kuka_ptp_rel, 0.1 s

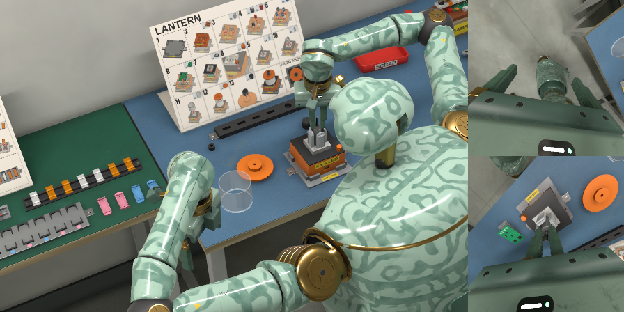R joints 124 47 -100 115 -110 107 -102, 472 -193 141, 0 0 -100, 70 72 0, 14. L joints 150 74 -105 135 164 -127 126, 350 299 217, 0 0 -100, 32 -95 0, 110. Torso joints 203. Base. Camera -483 887 1471, 54 -46 -71, -69 -72 -7

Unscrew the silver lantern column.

R: PTP_REL {A1 -1.00, A2 0.10, A3 1.18, A4 -0.04, A5 -0.87, A6 0.96, A7 12.03}
R: GRIP(15.0)
